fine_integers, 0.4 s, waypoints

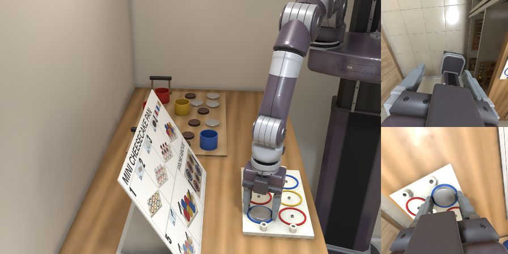R 550 -259 890, 0 0 -100, -3 -100 0, 61. L 442 212 1093, 0 0 -100, 0 -100 0, 94. Base. Camera 1437 -150 1594, -84 -28 -47, -32 95 0
55017,-25874,89027,-31408,527,29,6076,44179,21233,109305,-31407,1,35,9400,0,0,0

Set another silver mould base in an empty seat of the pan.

52394,-27397,92593,-31395,1150,24,6076,44184,21247,109304,-31409,1,17,9400,8,-22,4
